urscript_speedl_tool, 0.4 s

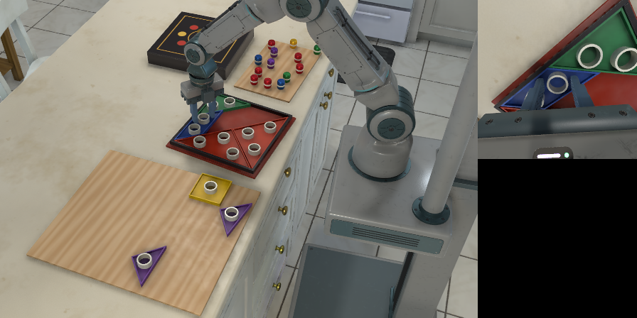R -101 1065 1283, -1 100 0, 88 1 47, 42. Base. Camera 1096, 0 69 72, 100 0 0

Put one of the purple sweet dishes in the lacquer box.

speedl(in_tool([-0.031, -0.008, -0.055, 0.00, 0.00, 0.00]), a=5)
rq_move(148)
set_base([0.000, 0.000, 0.000])
